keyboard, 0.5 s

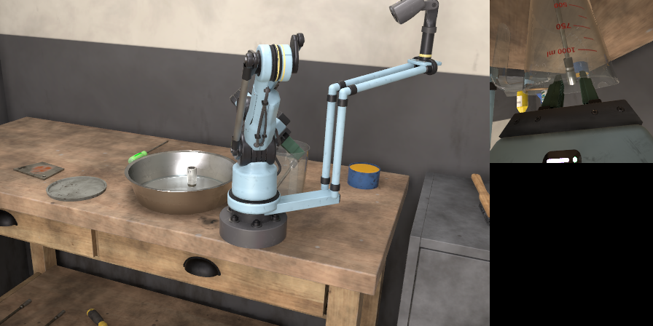R 144 456 1341, 67 70 24, -33 0 94, 32. Camera 586, 1 35 94, 100 -2 0

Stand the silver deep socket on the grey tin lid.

> a9 r16 s1 q2 j1
